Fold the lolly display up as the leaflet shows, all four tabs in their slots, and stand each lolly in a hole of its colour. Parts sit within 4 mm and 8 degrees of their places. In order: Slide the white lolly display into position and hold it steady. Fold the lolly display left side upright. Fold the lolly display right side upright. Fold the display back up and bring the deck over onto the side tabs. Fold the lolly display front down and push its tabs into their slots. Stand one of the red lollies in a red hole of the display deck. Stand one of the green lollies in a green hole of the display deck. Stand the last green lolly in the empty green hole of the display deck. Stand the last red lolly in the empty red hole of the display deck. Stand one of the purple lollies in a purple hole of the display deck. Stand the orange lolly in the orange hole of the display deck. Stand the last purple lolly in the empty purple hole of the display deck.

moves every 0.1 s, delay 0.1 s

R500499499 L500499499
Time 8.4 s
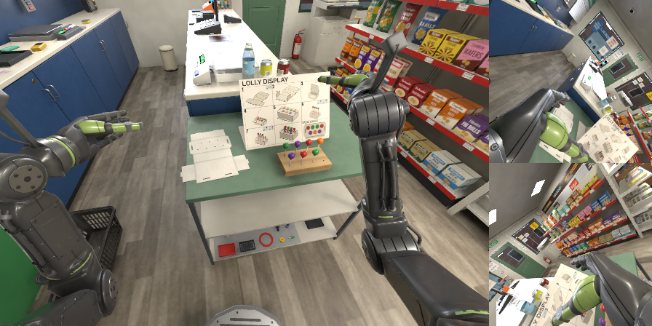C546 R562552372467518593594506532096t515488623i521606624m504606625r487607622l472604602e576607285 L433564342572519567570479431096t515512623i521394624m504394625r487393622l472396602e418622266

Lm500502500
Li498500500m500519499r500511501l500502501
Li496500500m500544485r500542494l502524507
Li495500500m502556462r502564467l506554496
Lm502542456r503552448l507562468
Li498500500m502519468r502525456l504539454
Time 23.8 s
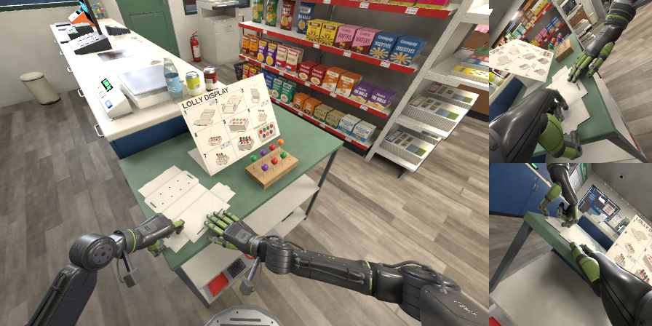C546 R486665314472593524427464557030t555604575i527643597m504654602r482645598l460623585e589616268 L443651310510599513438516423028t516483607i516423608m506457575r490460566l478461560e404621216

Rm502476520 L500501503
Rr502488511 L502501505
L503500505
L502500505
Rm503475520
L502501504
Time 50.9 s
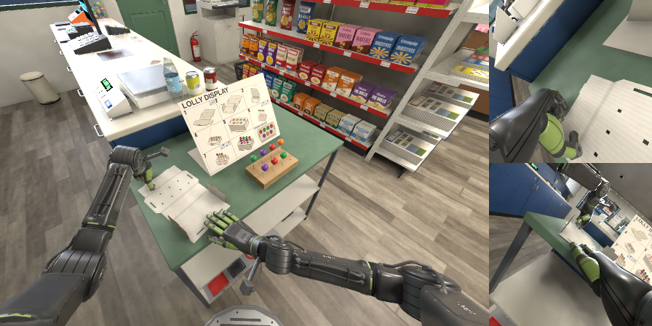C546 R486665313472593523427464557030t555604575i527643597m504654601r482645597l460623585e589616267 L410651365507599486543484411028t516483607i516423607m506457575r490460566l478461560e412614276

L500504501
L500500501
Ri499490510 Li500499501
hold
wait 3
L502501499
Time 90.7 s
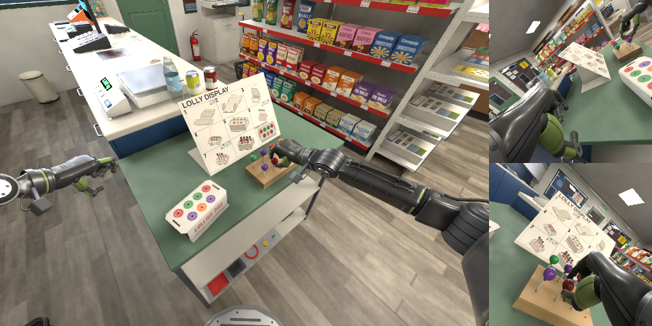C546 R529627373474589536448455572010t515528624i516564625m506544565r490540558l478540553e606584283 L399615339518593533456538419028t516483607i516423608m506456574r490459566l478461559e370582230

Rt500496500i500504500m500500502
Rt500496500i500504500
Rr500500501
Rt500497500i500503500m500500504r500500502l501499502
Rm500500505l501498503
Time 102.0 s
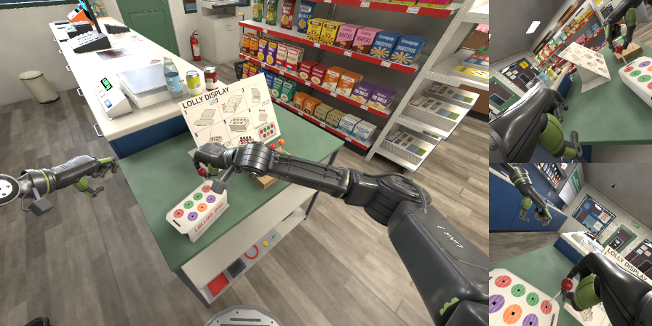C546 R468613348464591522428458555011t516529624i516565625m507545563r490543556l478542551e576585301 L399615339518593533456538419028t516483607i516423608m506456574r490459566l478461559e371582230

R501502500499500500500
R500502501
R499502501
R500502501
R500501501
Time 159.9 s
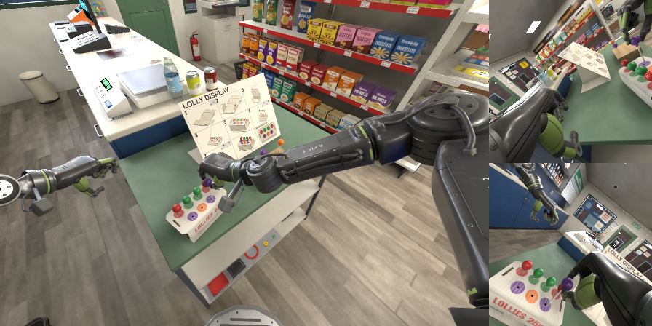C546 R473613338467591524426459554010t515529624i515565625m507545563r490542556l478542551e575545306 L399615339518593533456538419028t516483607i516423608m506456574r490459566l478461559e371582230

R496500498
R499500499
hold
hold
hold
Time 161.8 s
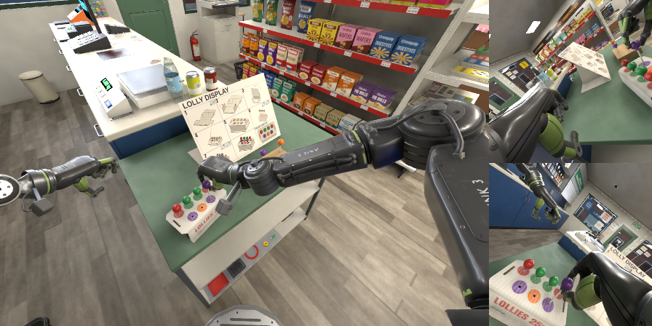C546 R472616339467591524426460554010t515529624i515565625m507545563r490542556l478542551e574548307 L399615339518593533456538419028t516483607i516423608m506456574r490459566l478461559e371582230

hold
hold
R502506499500500501500
R503513499500500502500e504516500
R504517500499500503500e505522499 Le500501500
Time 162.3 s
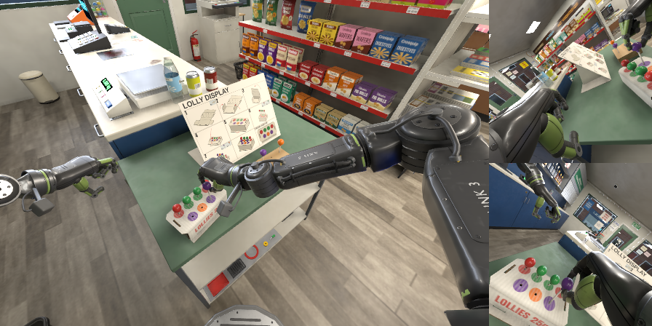C546 R472619339467591524427459554010t515529624i515565625m507545563r490542556l478542551e575550307 L399615339518593533456538419028t516483607i516423608m506456574r490459566l478461559e371582230

R503518500499500503500e506526498
R502516499e504523498
R501512499e500515499
R501509499500500501500e498508500
R500506499e498506500
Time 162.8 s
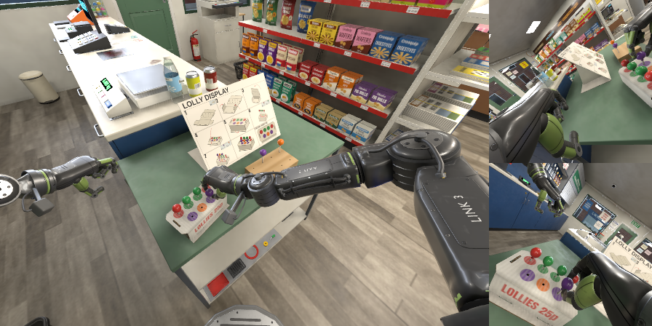C546 R473628339464590523428457554010t515529624i515565625m507545563r490542556l478542551e577561306 L399615339518593533456538419028t516483607i516423608m506456574r490459566l478461559e370582230

hold
R501500499
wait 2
Rt500505499i501495499
Rt500499500i500499500
Rt500498500i500502500
Rt500496500i500504500
Rt500494500i500506500m500500502r500499502l500499501
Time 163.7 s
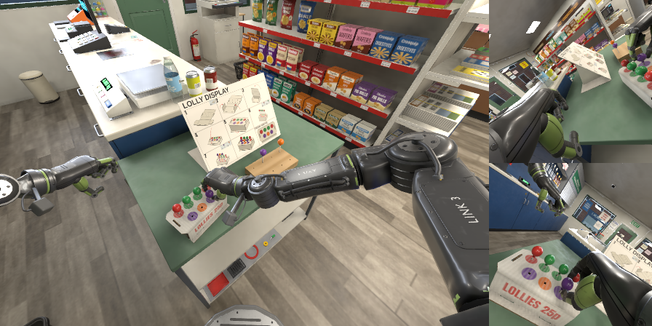C546 R473629339463590523428457554013t515528624i515566626m507545563r490542556l478542551e577563306 L399615339518593533456538419028t516483607i516423608m506456574r490459566l478461559e370582230

Rm500499506r500497503l500499503
R501499499t500497500r500499506l500499503
Rm500500506r500499504l501498506
R503495498m499500506r500500503l500500503
R506488496i500499500r500500502l500500503
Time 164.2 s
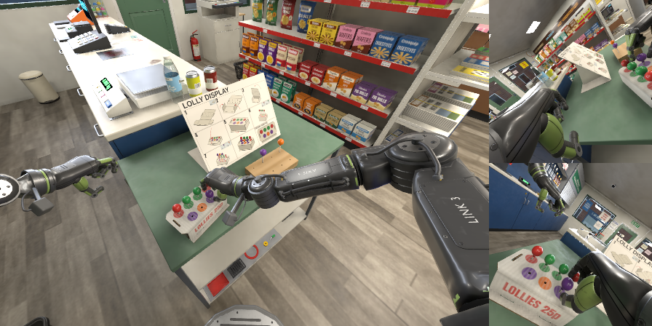C546 R473629339463590523428457555020t515522624i515572626m507544569r490540561l478540555e577563306 L399615339518593533456538419028t516483607i516423608m506456574r490459566l478461559e371582230

R508481495m500500502r500500502l500500502
R507476495i500499500m500500501r500500502
R514475504500501499500m500500501r500500502
R526480520500504499500r500500502l501500501
R537487533500506499500
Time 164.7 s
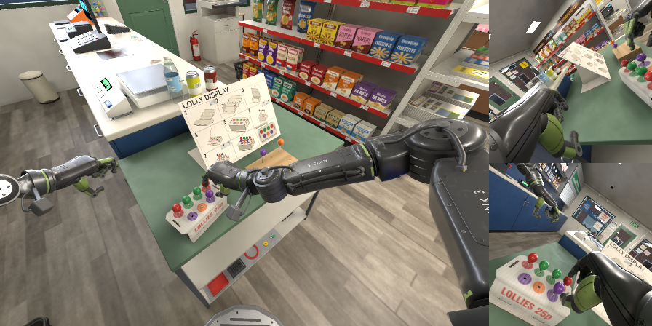C546 R477619338464590523428457555020t515522624i515571626m506543573r490540564l478539559e581554305 L399615339518593533456538419028t516483607i516423608m506456574r490459566l478461559e371582230

R543493538499507499500e519485491
R545496540499507499500e515486492
R544497540500507498500
R544497541500507498500
R544497541500507498500
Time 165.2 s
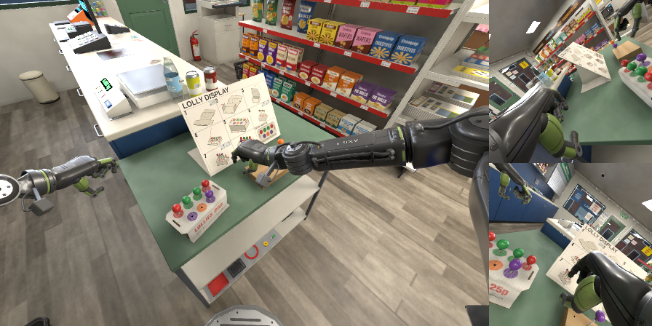C546 R499615359469591526435459564020t515522624i515571626m506543574r490540566l479539559e591546300 L399615339518593533456538419028t516483607i516423608m506456574r490459566l478461559e370582230

R544498540500507498500
R544498540499507499500
R544497541499507499500
R544497540500507498500
R543500539500507498500
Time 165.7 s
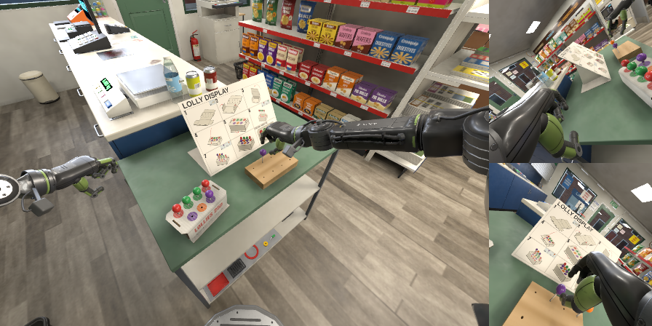C546 R524615381475592529442462572020t515522624i515571626m506543574r490540566l479539559e592544299 L399615339518593533456538419028t516483607i516423608m506456574r490459566l478461559e370583230

R541505537500506498500
R531506527500505499500
R515503512
hold
hold
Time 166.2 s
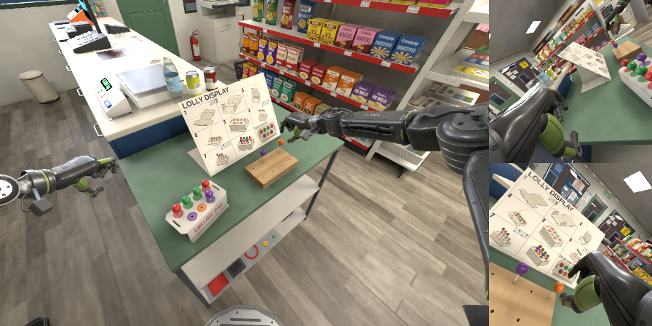C546 R541616397479593530449464578020t515522624i515571626m506543574r490540566l479539559e588547302 L399615339518593533456538419028t516483607i516423608m506456574r490459566l478461559e370583230

hold
hold
hold
hold
R498509505t501498500i500502500
R496518511
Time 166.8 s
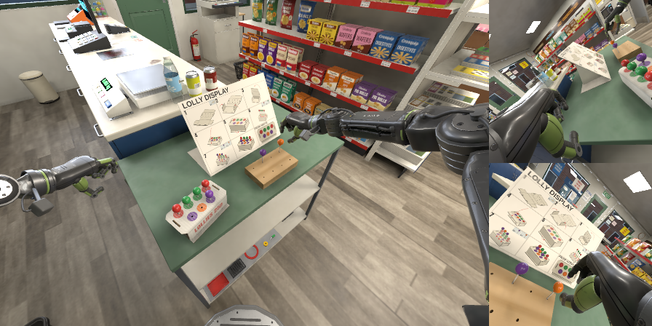C546 R541617398480593531449463578020t515522624i515571626m506543574r490540566l479539559e588547302 L399615339518593533456538419028t516483607i516423608m506456574r490459566l478461559e370583230

R495521511t500498500
R496518507t500499500
R498513503
R499508501
R500504501
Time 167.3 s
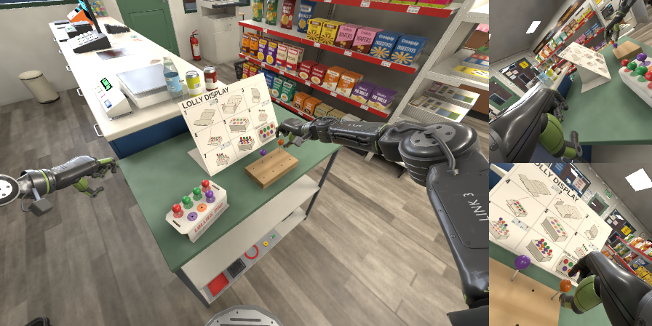C546 R539626402480593530449464578023t515520624i515573626m506543574r490540566l479539559e581557305 L399615339518593533456538419028t516483607i516423608m506456574r490459566l478461559e370583230

hold
hold
hold
Rt500506500i500493500
R501499499t500502500i500496500
Rt500507499i500493499m500500499r500500499l500500499
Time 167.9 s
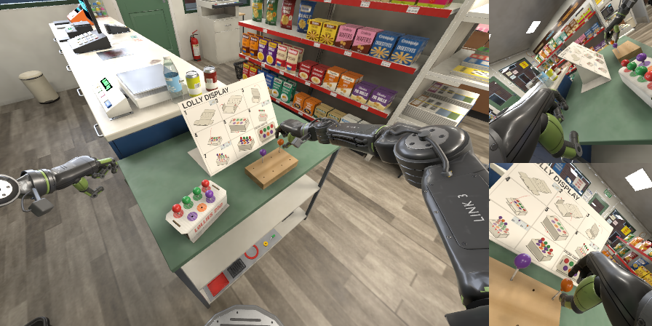C546 R539628403480593530449463578019t515522625i515570626m506543574r490540566l479539559e580559305 L399615339518593533456538419028t516483607i516423608m506456574r490459566l478461559e370583230

Rt500505500i500494500m500500501r500500501l500499500
Rt500504500
Rt500498500i500496500m500500501r500500501l500500501
Rt500502499i500498499
Rt501506499i501494498m500500498r500501498l500501499
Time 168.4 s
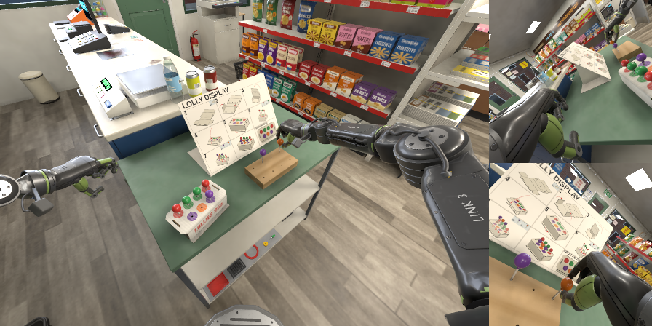C546 R539628403480593530449463578013t515525624i515564626m506543575r490540566l479539560e580559305 L399615339518593533456538419028t516483607i516423608m506456574r490459566l478461559e370583230

R501498499t500506499i500496499m500500497r500500497l501500497
R501494499m500500497r500500497l501500497
R501488498i500496499m500500497r500500497
R501479498t500505499i501495498m500500497r500500497l500500498
R501469499i501494498m500500497r500500497l500500498
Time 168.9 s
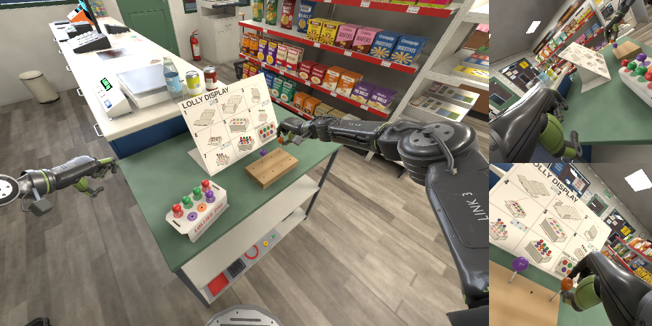C546 R539624403480593530449463578011t515527624i515563625m506544571r490540563l479539557e580557305 L399615339518593533456538419028t516483607i516423608m506456574r490459566l478461559e370583230

R501455499t500506499m500500497
R499447496m500500497r500501498l500501498
R489451486500498500500m500500497e504459491
R478464474500496500500t501507499m500501498r500501498e506464489
R468480465500495500500i501494499m500501498l500501499e505472490
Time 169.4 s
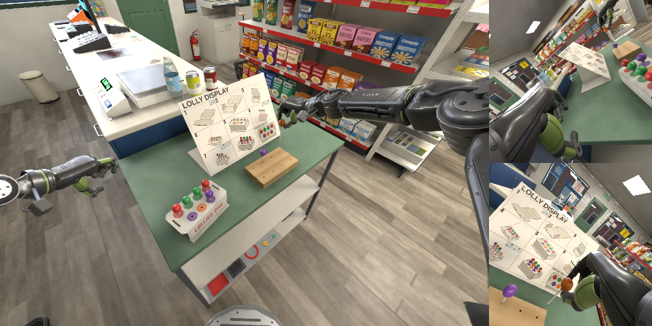C546 R533599397479593530447463576011t515527624i515562625m506544566r490541559l479540554e583534301 L399615339518593533456538419028t516483607i516423608m506456574r490459566l478461559e370583230

R463492460500495500500t501508498i501493498r500501498l500501499
R460499457499494500500i501492498m500500498l500501498
R460499457499494500500t500509498i501490498
R459499456500494500500t501510497i502490497r499501498
R460499457500494500500t501511497i502489497m500500499
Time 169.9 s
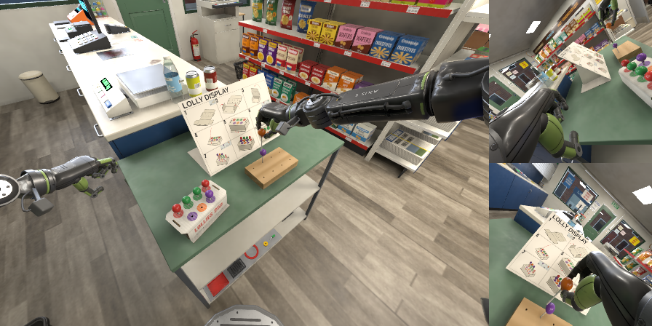C546 R514598377476593528440463571011t515528624i515562625m507545564r490542557l478542552e584526298 L399615339518593533456538419028t516483607i516423608m506456574r490459566l478461559e370582230

R460499457500493500500t501512497
R460499457500493500500i501489497r500501499
R460499457500494501500
R461499457499494501500
R461499457499494500500e475491503
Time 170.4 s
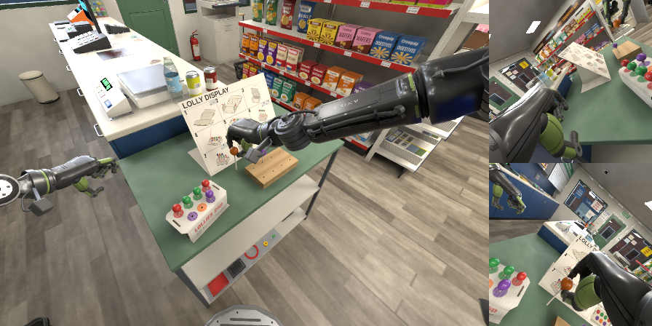C546 R491598354473593525432463564010t515528624i515562625m507545563r490543556l478542551e579522299 L399615339518593533456538419028t516483607i516423608m506456574r490459566l478461559e370582230

R460499458500494500500e474495505
R460501457500494500500e480508509
R463507460500494501500e486524514
R474525471500495501500e491542518
R487540485e494551517
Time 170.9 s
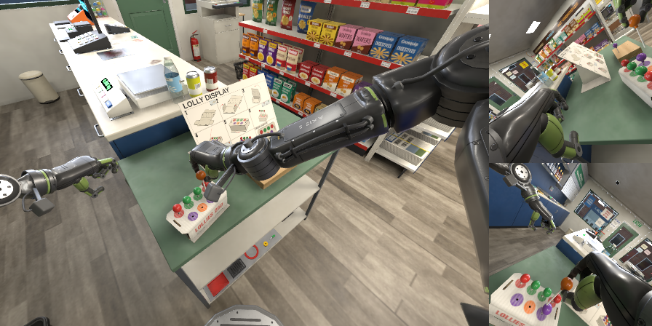C546 R469601333471593522426463556010t515528624i515562625m507545563r490543556l478542551e568524303 L399615339518593533456538419028t516483607i516423608m506456574r490459566l478461559e371582230

R496533494e498541511
R500516497e501523505
R501504499e501510502
hold
R501499499
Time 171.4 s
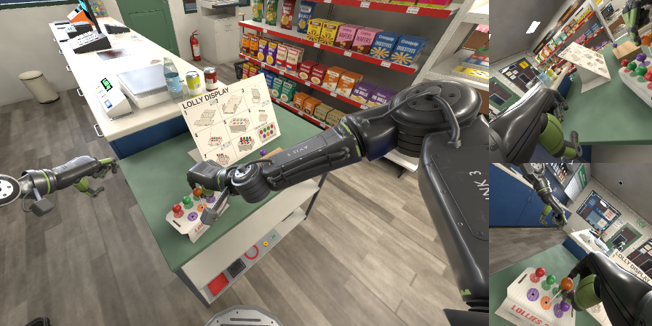C546 R467614331470593521425463555010t515528624i515562625m507545563r490543556l478542551e567542308 L399615339518593533456538419028t516483607i516423608m506456574r490459566l478461559e371583230

hold
hold
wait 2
R498500501
R495501503
R496501501
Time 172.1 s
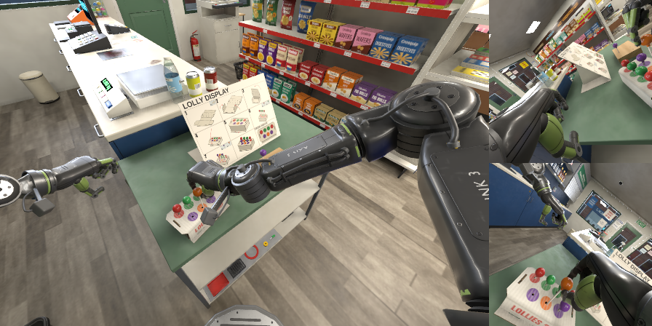C546 R467614331470593521425463555010t515528624i515562625m507545563r490543556l478542551e567542308 L399615339518593533456538419028t516483607i516423608m506456574r490459566l478461559e371583230

R499500500
hold
hold
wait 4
R502500499
R502501499
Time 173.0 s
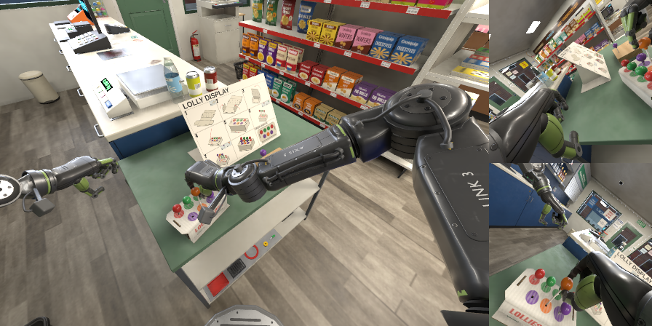C546 R465615332470593521425463555010t515528624i515562625m507545563r490543556l478542551e566543308 L399616339518593533456538419028t516483607i516423608m506456574r490459566l478461559e371583230

R501501499
R501501499
R501502499
R501503499
R501503499
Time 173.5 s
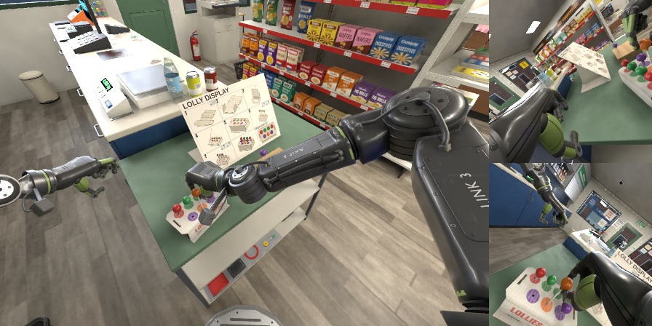C546 R466616332470593521425463555010t515528624i515562625m507545563r490543556l478542551e566544308 L399615339518593533456538419028t516483607i516423608m506456574r490459566l478461559e371583230

R501502499
hold
hold
R501499499
hold
R502503499
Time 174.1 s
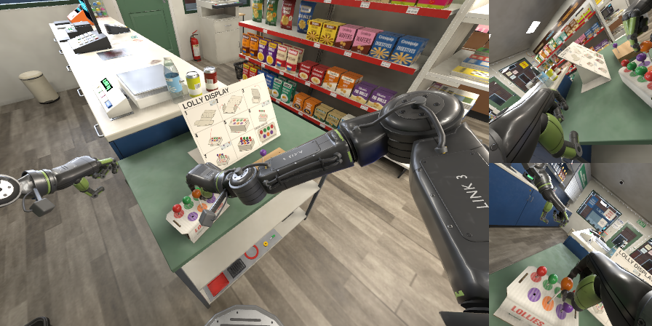C546 R466617332470593521425463555010t515528624i515562625m507545563r490543556l478542551e566546308 L399615339518593533456538419028t516483607i516423608m506456574r490459566l478461559e371583230

R503509499500500502500
R504515500499500504500
R504518500499500504500
R504517500500500503500e506523499
R502514499500500502500e502517499
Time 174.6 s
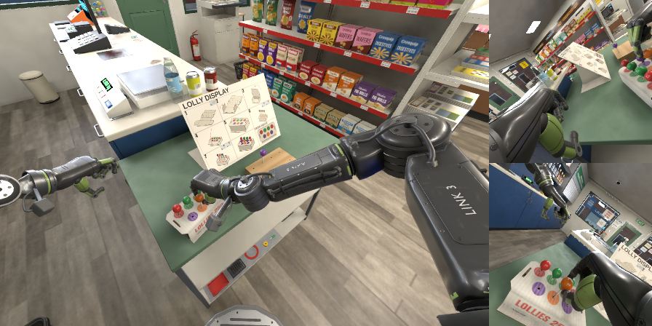C546 R467625332466592520427461556010t515528624i515562625m507545563r490543556l478542551e569555308 L399615339518593533456538419028t516483607i516423608m506456574r490459566l478461559e371582230

R500511498e498511500
R500507499t500511497i502488496
R501506498
hold
hold
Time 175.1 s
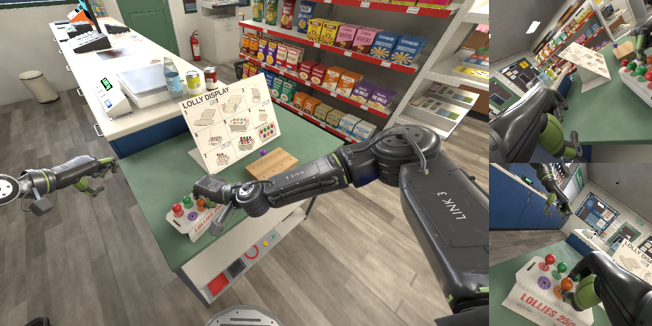C546 R467629332465592520427460556010t515528624i515562625m507545563r490543556l478542551e570560308 L399615339518593533456538419028t516483607i516423608m506456574r490459566l478461559e371582230

hold
Rt500509498i501492498
Rt500503499i500497499
Rt500499500i500501500
Rt500497500i500503500
Rt500495500i500505500
Rt501494500i500508500m500501503r500498504l500499502
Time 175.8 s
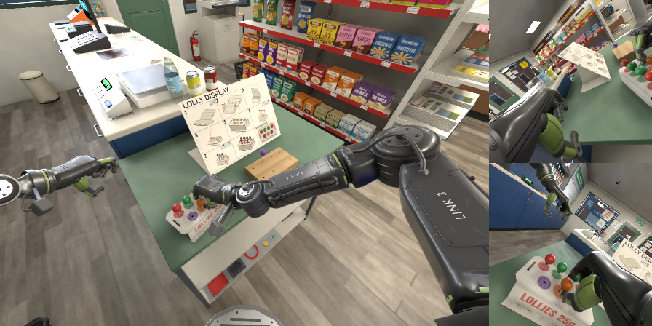C546 R467629332465592520427460556013t514526624i515564625m507545563r490543556l478542551e570561308 L399615339518593533456538419028t516483607i516423608m506456574r490459566l478461559e371582230

Rt501497500i500506500m500500506r500499504l501498505
Rm500500507r500498507l500499504
R502498499t500501500m500500506r500500504
R505492497m500499505r500500503l500500502
R508485495m500499504r500500502
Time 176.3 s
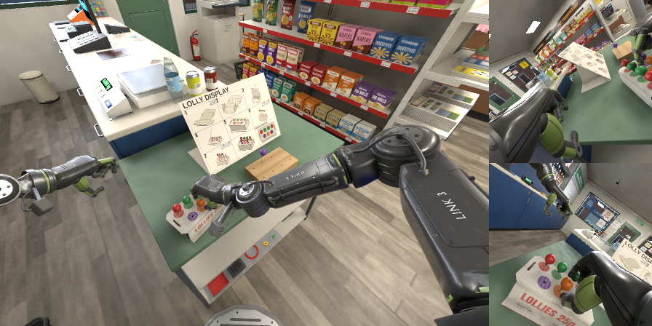C546 R467629332465592520427460555021t515522624i515571625m507545570r490541562l478540556e570560308 L399615339518593533456538419028t516483607i516423608m506456574r490459566l478461559e371582230

R508478495r500500502
R508474499r500500502l500500502
R518476513500502500500r500500502
R530482529500505499500e520477493
R538490538500506499500r500499501l501500501e521481492
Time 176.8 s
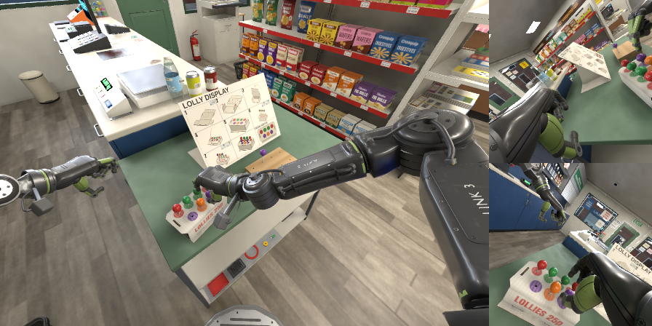C546 R472618333466591521428460556020t515522624i515571625m507543574r490541565l478540558e576551307 L399615339518593533456538419028t516483607i516423608m506456574r490459566l478461559e371582230

R541495540501506499500
R542496542501507499500l501499501
R542498542500507499500
R542497541501507499500
R542498541501507499500
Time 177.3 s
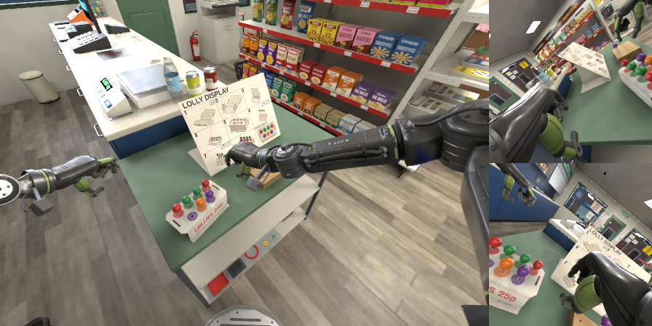C546 R494615355470592525435461565020t515522624i515571625m507543574r490540566l479539560e587545302 L399615339518593533456538419028t516483607i516423608m506456574r490459566l478461559e370582230

R542497542501507499500
R542497542501507499500
R540502539501506499500
R536506535501506499500
R522506520
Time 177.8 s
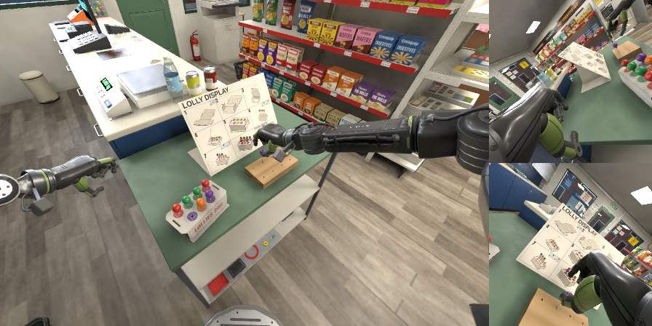C546 R519615380476592531443461572020t515522624i515571625m507543574r490540566l479539560e591546300 L399615339518593533456538419028t516483607i516423608m506456574r490459566l478461559e370582230

R507501506
hold
hold
hold
hold
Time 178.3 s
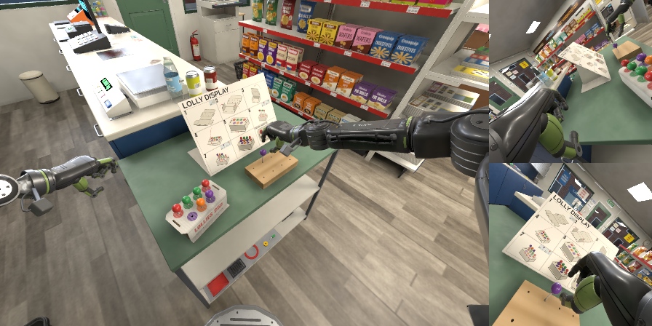C546 R522616383477592531444461573020t515522624i515571625m507543574r490540566l479539560e591546300 L399615339518593533456538419028t516483607i516423608m506456574r490459566l478461559e370582230

R498509501t500498500i500502500
R494518504
R493520505t500498500
R495517505
R497513504
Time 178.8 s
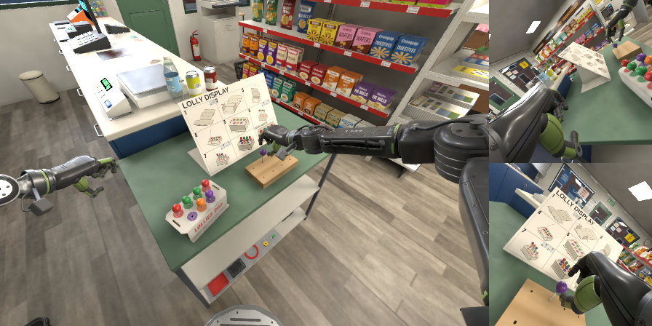C546 R520623385477592531444461573023t515521624i515573625m507544574r490540566l479539560e588552302 L399615339518593533456538419028t516483607i516423608m506456574r490459566l478461559e370582230

R499508502
R500504500
R500501500
hold
hold
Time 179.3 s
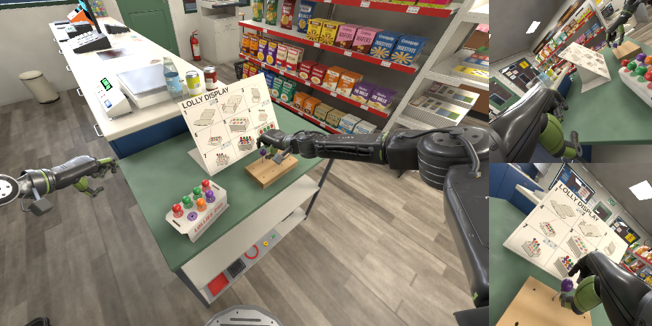C546 R519627387477592531444461573023t515520624i515573625m507544574r490540566l479539560e586557303 L399615339518593533456538419028t516483607i516423608m506456574r490459566l478461559e370582230

hold
Rt500511500i500488500
hold
Rt500505500i500494500
Rt500503499i500498499m500500499r500500499l500500499
Rt501507498i501495498m500500497r500500497l500500497
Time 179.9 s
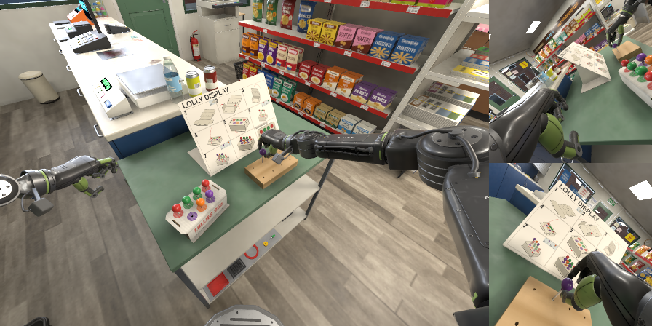C546 R519628387477592531444461573012t515527625i515564626m507544574r490540566l479539560e586557303 L399615339518593533456538419028t516483607i516423608m506456574r490459566l478461559e370582230

Rt501510497i501492497l501500497
R501496499m500500497r500500497
R501492499t500510498i501490497m500500497r500500497l501501497
R501484499m500500497
R501474499m500500497r500500497
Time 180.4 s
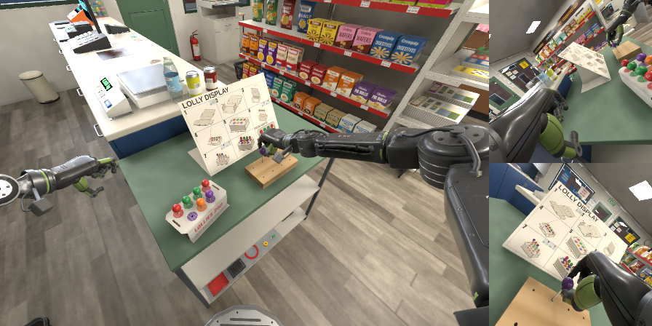C546 R519626387477592531444461573010t515529624i515564625m507544570r490540563l479539556e586556303 L399615339518593533456538419028t516483607i516423608m506456574r490459566l478461559e370582230

R501462499t501510498m500500497r500500497l500500498
R501451498
R495449492499499500500m500500497r500501497l500500498
R485456480499498500500
R474471469500496500500
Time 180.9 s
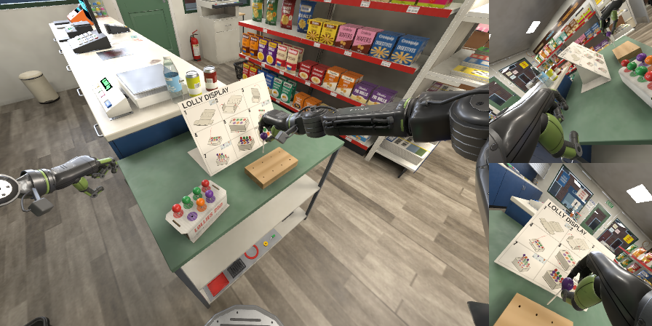C546 R518605386476592531444461573010t515529624i515564625m507544566r490540559l479540553e585536301 L399615339518593533456538419028t516483607i516423608m506456574r490459566l478461559e370582230

R466487462500495500500m500501498r499501499l500501499e494482496
R463497458500494500500
R462499457500494500500
R462499456500494500500r500501499l500501499
R461498456500494500500
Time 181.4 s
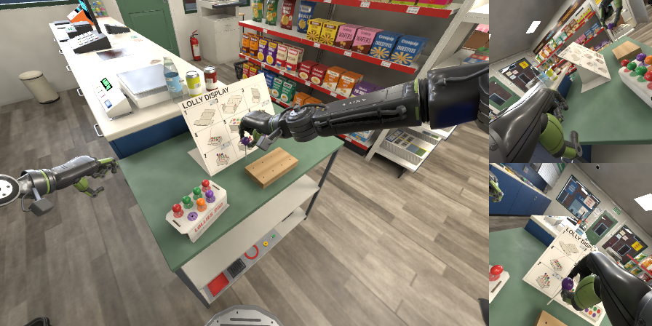C546 R500598366474592529438461568011t515529624i515564625m507545563r490541557l478541551e582526299 L399615339518593533456538419028t516483607i516423608m506456574r490459566l478461559e370582230

R462498457500495500500e481496505
R462499457500494500500e478495505
R462499457500494500500e475497506
R462499457500494501500e476502507
R463500457500494501500e476508508
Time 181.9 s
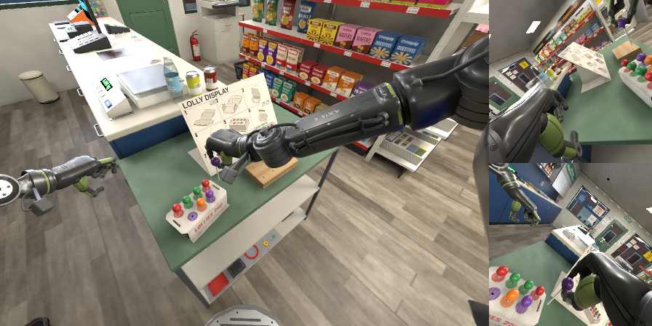C546 R477598343471592526431461561011t515529624i515564625m507545563r490542556l478542551e573524302 L399615339518593533456538419028t516483607i516423608m506456574r490459566l478461559e371582230

R463503458500495500500e472510508
R470515466500496500500e472518510
R481535478500497501500
R492539489e494546513
R499525496e499533507
